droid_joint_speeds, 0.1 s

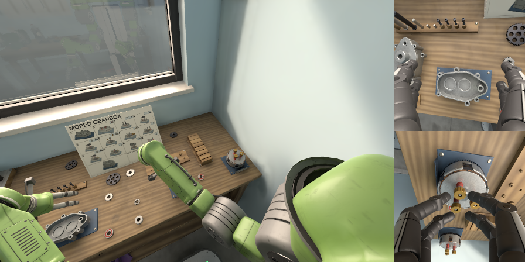R joints -26 -18 76 49 104 144 134, 464 -94 110, 5 -31 -95, 99 16 0, 26, tips 18 -21 147, 18 21 147, -18 17 145, -18 -16 145. L joints 26 -27 79 65 146 111 -152, 511 394 165, 40 14 -91, 3 -99 -15, 126, tips 18 74 147, 18 -74 147, -18 -74 147, -18 74 147. Torso joints 791. Base. Camera 107 -31 779, 64 -28 -72, -41 -91 0

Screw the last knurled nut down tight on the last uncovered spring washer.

[0.03, -0.54, 0.01, 0.67, 0.77, -0.95, -1.45, 0.79, 0.000, 0.000, 0.000, 0.000, 0.000, 0.000, 0.000, 0.000, 0.000, 0.000, -0.009, -0.003, 0.00, 0.01, 0.00, -0.01, 0.00, 0.00, 0.00, 0.00, 0.000, 0.000, 0.000, 0.000, 0.000, 0.000, 0.000, 0.000, 0.000, 0.000, 0.000, 0.000, 0.000, 0.000, 0.000, 0.00]
